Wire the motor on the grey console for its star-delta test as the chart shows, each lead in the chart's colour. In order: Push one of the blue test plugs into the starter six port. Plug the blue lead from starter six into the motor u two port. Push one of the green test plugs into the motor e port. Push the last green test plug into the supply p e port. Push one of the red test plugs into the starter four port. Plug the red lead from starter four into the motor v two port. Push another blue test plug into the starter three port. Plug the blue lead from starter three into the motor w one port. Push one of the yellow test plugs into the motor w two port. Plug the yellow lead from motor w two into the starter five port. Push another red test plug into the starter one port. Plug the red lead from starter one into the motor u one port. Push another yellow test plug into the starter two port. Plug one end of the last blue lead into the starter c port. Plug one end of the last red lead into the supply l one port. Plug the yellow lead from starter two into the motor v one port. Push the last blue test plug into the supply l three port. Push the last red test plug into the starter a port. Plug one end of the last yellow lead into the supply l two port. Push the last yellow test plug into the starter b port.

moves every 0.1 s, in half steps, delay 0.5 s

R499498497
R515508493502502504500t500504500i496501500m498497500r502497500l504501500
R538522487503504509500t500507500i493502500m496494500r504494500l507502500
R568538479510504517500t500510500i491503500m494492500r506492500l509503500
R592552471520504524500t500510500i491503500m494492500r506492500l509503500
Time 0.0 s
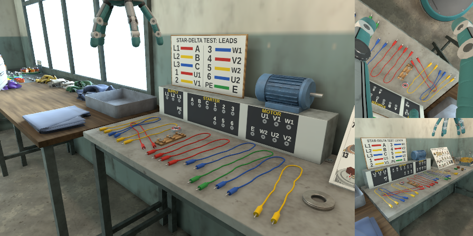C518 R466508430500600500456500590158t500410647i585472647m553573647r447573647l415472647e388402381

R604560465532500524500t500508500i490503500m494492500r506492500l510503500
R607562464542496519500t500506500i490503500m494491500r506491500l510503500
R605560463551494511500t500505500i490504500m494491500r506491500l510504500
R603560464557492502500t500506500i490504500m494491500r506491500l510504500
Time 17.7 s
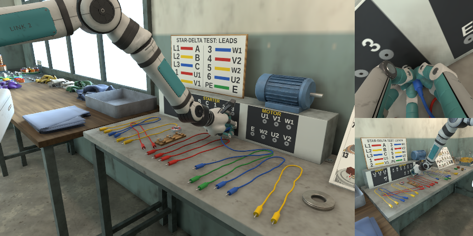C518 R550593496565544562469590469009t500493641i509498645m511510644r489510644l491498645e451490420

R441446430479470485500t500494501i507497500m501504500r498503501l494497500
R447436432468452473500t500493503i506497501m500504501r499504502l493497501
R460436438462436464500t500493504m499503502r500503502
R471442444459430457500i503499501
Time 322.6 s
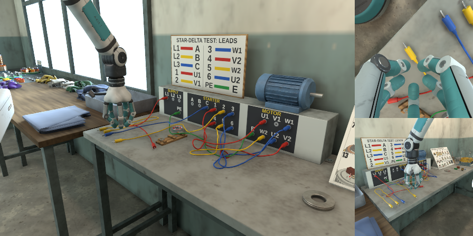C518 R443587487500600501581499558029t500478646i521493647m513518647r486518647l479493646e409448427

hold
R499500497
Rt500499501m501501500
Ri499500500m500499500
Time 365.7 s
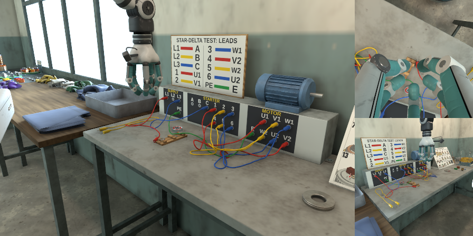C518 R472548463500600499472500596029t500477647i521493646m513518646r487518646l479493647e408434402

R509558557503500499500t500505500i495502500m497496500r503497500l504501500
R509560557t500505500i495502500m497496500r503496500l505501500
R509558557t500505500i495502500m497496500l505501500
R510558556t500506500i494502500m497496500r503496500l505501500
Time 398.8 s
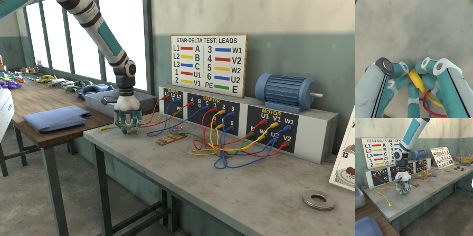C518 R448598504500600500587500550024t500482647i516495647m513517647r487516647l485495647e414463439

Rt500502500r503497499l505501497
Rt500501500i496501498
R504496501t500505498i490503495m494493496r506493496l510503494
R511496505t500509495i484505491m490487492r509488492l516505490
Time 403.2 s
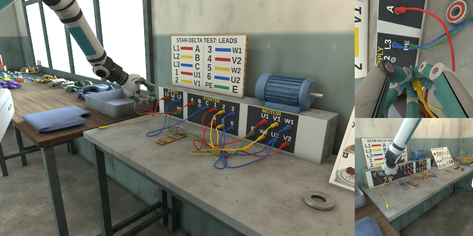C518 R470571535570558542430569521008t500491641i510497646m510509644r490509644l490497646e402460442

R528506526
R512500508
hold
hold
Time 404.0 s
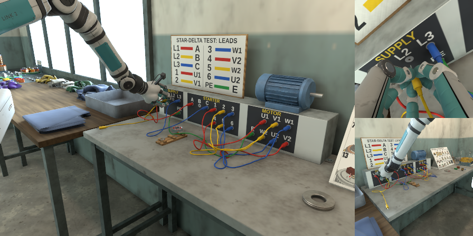C518 R484578553562548561466588466008t500491641i510497646m510509644r490509644l490497646e413477448

R508498506
R508496506
R507496505
R507496505
R507498505
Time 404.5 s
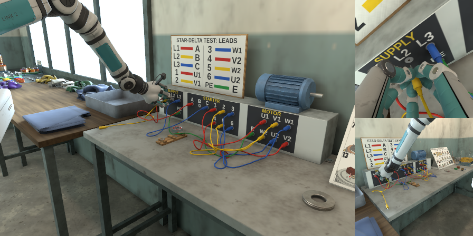C518 R485578554562548561466588466008t500491641i510497646m510509644r490509644l490497646e414478448

R507498505
R507496505
R508496506
R512496508
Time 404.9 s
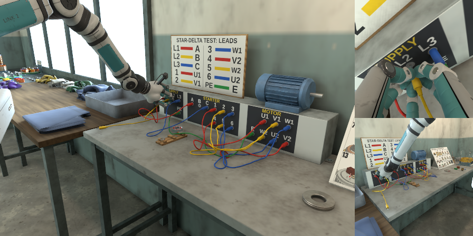C518 R487578556563548561466588466008t500491641i510497646m510509644r490509644l490497646e415479449

R512498508
R512496508
R515496510
R517496511
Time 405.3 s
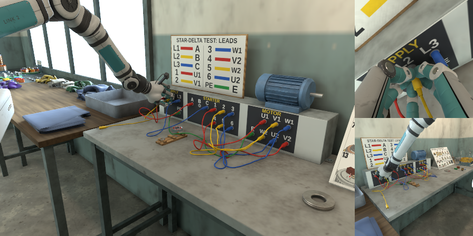C518 R488579557562549561466587466008t500492641i510497646m510510644r490509644l490497646e415481449

R517498514
R519498515
R522498517
R503500499
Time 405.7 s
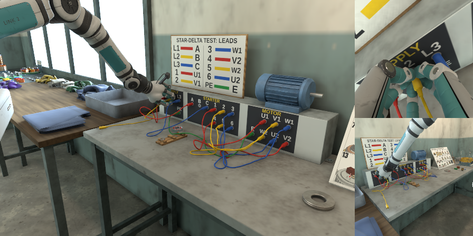C518 R489578558562549561465587466008t500492641i510498645m510510644r490509644l490498645e415482449

hold
hold
hold
hold
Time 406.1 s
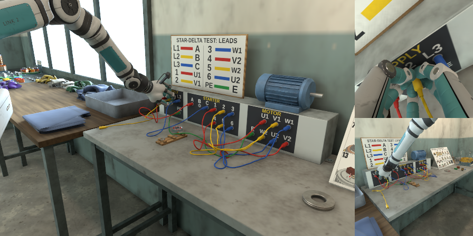C518 R489578558562549561465587466008t500493640i510499645m510510644r490510644l491499645e416484449

hold
R502498497t500511492i470509476m482479480r518480480l531508475
R499498494t500505497i477506485m486485488r513486488l524506484
R497498493t500501499i483505489m489490492r510490492l518505489
Rt500499501i487504492m492494495r508494495l514504492
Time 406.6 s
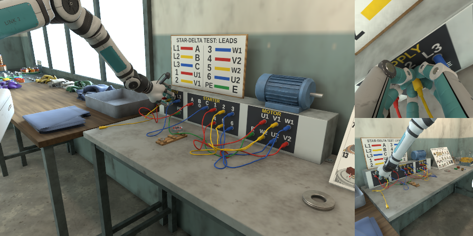C518 R489578558562548561466588466008t500493640i510498645m510510644r490510644l490498645e416483449

R494498491t500498501i490503494m493496496r506496497l512503493
R492498487t500498502i492503496m495498498r505498498l510503495
R489498485t500497502i493503496m496499498r504499498l509503495
R487498484t500497502i494503497m496500499r504500499l508503496
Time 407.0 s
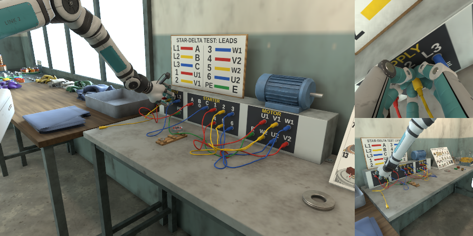C518 R489578558562548561466588466009t500492641i510497646m511510644r490510644l490497646e416482449

R490498486i495502497m497500499r503500499l507503496
Rt500497501m497500499r503500499l506503496
Ri496502498r503500499l506503497
R496500495t500498501m498500499
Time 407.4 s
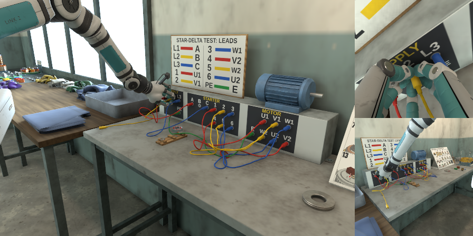C518 R489578557563548562466588466012t500488643i511496647m511510645r489510645l489496647e415481449

Rr502500499l505502497
Rt500499501i497502498r502500499
R499498497500500500500
hold
hold
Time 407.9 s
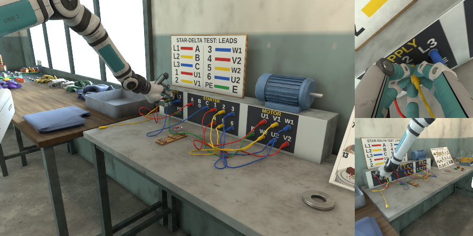C518 R487578556563548562466588466016t500485645i511496647m511512646r489512646l489495648e415480449

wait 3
Rt500507496i487504492m492492494r508491494l515506491
R499496497t500520487i470510476m482477480r518477480l531511475
R501496498t500530475i458514454m474467460r526466460l543515452
R504496501t500529474i456515448m473466454r527466454l545516445
R507498505t500527475i456514446m472466453r528466453l546516444
R508498506t500526477i456514447l545515445
R512498508t500525478i456513448l545514445
R515498510r529467453
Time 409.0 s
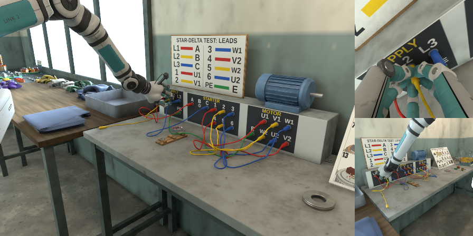C518 R488578556563548562466588466009t500490642i510497646m510510644r490510644l490496646e415480449

R515498510t500524478m472466453
R518498512
R520498516
R524498519
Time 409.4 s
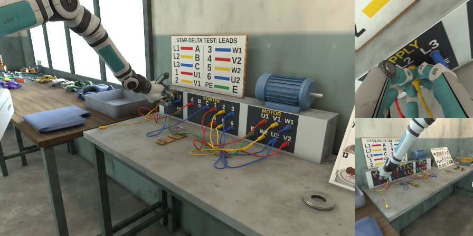C518 R488578557562548562466588466007t500493640i509498645m509509644r490509644l491497645e415481449

R525500520
hold
R504502501500500500500r529467454l545512447
Ri457512450l544512448
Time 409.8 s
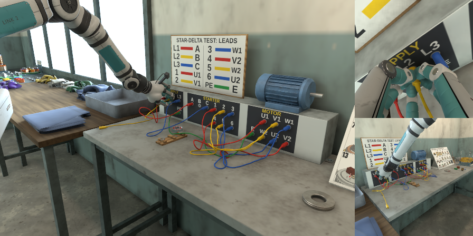C518 R488578557562548561466588466006t500494640i509499644m510510644r489509644l491498645e415482449

Rm471467454l544513448
Rt500523479
hold
hold
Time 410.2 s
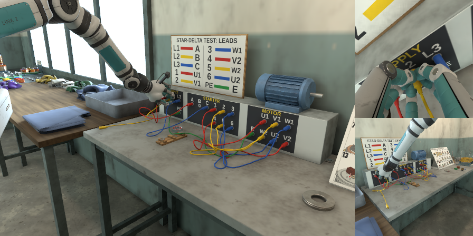C518 R489578558562548561466587466006t500495639i508499644m511509644r489508643l492498644e416483449

R502502497501500498500t500520483i461511459m474470462r526471463l540512458
R499502494t500509493i480506486m487485487r513485487l520506485
Rt500500499i499500500m500500501r501500500l501500500
R497500493t500500499i500501500m500501500r500501500l500501500
R484498481t500500499i500501499l500501499
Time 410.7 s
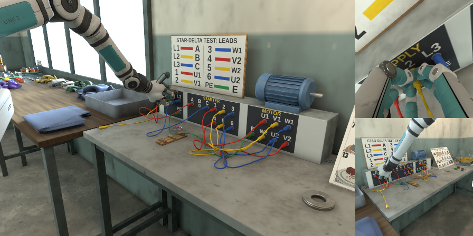C518 R489578557562548561466588466006t500495639i508499644m511508644r489507643l492498644e415482449

R466492465502502504500t500494502i506498500m501504500r500504500l495499500
R442472446508514513500t500492503i508497500m502504500r500505500l493498499
R426454438517528524500t500492504i508497501m501504501r500505501l492497500
R417454444533546540500t500493503i506497501m501504501r500505501l493498501
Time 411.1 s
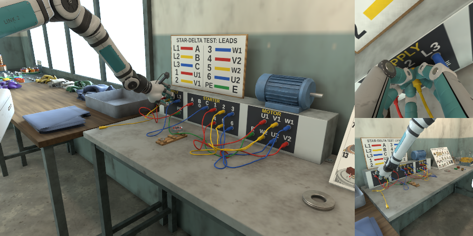C518 R488578557563547562467588466010t500492640i510498645m512510645r487508644l490496646e415481449

R418466456544564552500t500495502i504498501m500503501r500504501
R422478469548572557500t500496502m500503501r500503501
R427486476549574556500t500497502
R431490477550576554500
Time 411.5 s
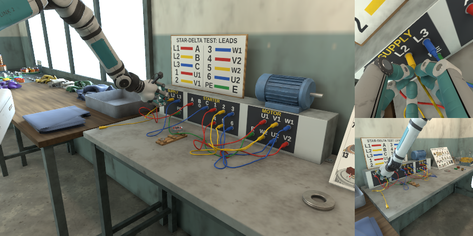C518 R479575549564549559458587473019t500486643i516496645m513514645r487513645l485495645e412473447

R434490479549578553500
R440492481546580553500
R442494482544582552500
R442498482542582553500
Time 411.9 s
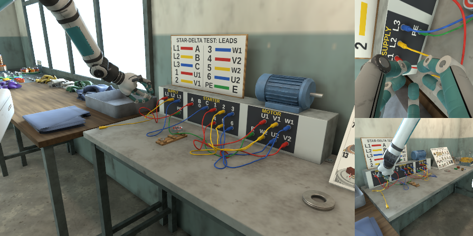C518 R462569540568557546428564527027t500479646i521493646m513517646r487517646l479494646e400460443

R442500482539584553500
R444506483534586553500
R444512483530586552500
R444520483524588553500
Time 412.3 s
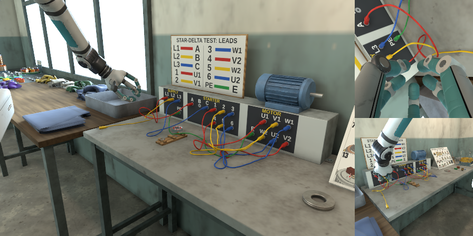C518 R449568535565570529445517582028t500478647i521493646m513518646r487518646l479494646e393457442

R445526482519588554500
R445536482513586552500
R445544482508580549500
R451544483502562540500
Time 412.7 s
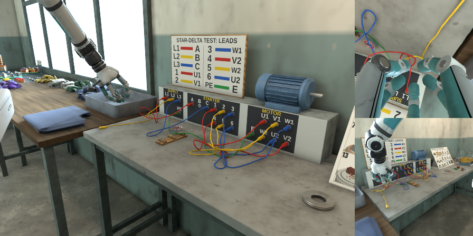C518 R436570531548587514506481598028t500478647i521493646m513518646r487518646l479494646e391455441

R463536487498544528500
R478520493499522516500
R492504497
hold
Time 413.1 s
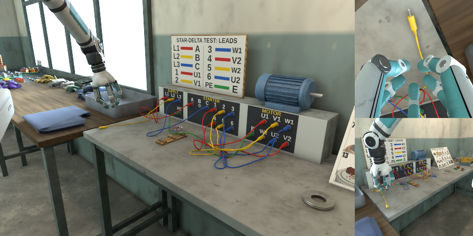C518 R423578527517598504571485569028t500478647i521493646m513518646r487518646l479494646e393457442

R499498497500500500500
hold
R497504498
R491526496
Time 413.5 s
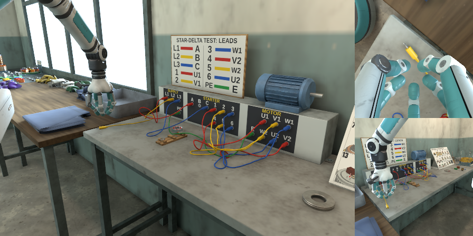C518 R416584525500600501588499548028t500478647i521493646m513518646r487518646l479494646e396461444

R485550494499500502500
R486558493
R491554496
R495542497
R498530496
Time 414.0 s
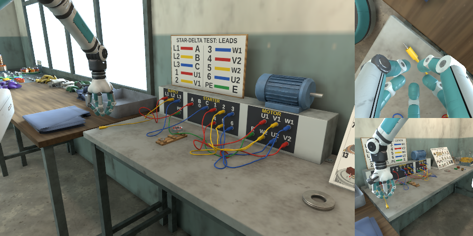C518 R416585525500600501588499548028t500478647i521493646m513518646r487518646l479494646e396461444

R498516496
R499504497
Rt500499500
hold
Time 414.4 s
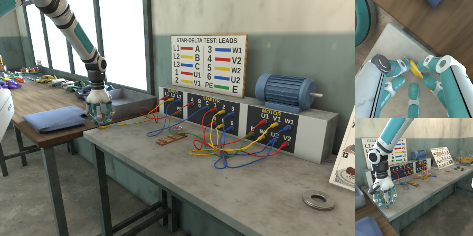C518 R413597524499600500588501548028t500478647i521493646m513518646r487518646l479494646e396467449

Rt500501500i499500500m499499500r500499500l501500500
R499494497t500504500i496501500m497496500r502497500l504501500
R499488497
R499484497t500504500i496501500m497496500r501499500l504501500
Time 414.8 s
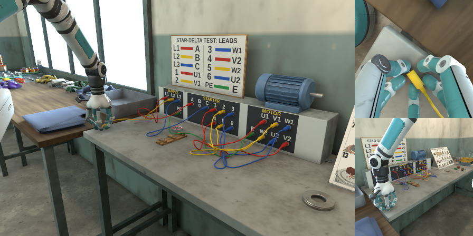C518 R413601524499600500588501548028t500478646i521493646m513518646r487518646l479494646e396469450

R499484497t500499500i496501500m500500499r500501500l505501500
R499488497i496501500m500501499
Ri495502500l505502500
R499496497i495502500l505502500
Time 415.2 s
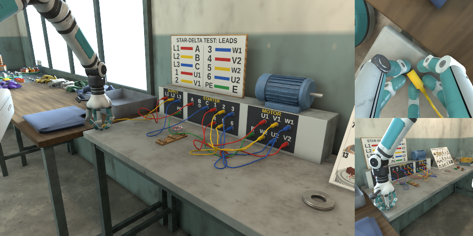C518 R413601524499600500588501548027t500479646i520494646m512517647r487517646l480494646e396469450

Ri495502500l505502500
Rt500502499i497501498m498498499r502498498l503501498
Rr503497498l503501497
hold
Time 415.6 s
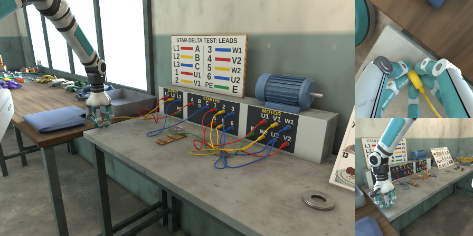C518 R413598524500600500588500548025t500480647i515495647m512516647r487517647l485495647e396468449

Rm498498499
hold
R504496501t500504499i492502496m495494497r505494497l508502496
R512496503t500509496i485504491m491489492r509489493l514504491
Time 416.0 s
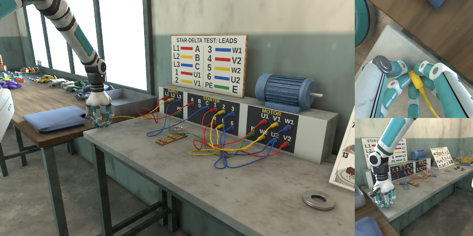C518 R413598524500600500588500548026t500480646i513496648m512517647r487517647l488496648e396468449

R515496506t500511494i481506488m489485490r511485490l519506488
R513496506t500510494i481505488r510488491l519505488
R509494504m490489492r510490492
Rt500504498m491490492r509491493l517506489
